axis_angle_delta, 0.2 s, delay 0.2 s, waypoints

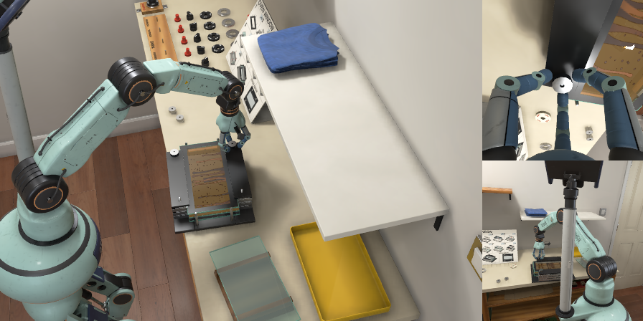R 553 222 94, 1 0 -100, -93 36 -1, 32, tips 0 -25 146, 21 11 146, -20 12 147. Base. Camera 297 -1136 1491, 14 67 -73, 97 -24 -3

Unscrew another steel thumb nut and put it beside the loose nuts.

position: 0.0 0.0 -0.1; rotation: 0.01 0.01 -1.00 51.1; gripper: 3.6; thumb: 0.0 -0.1 0.0; index: 0.1 0.1 0.0; middle: -0.3 0.2 0.0
base: 0.0 -0.1 0.0
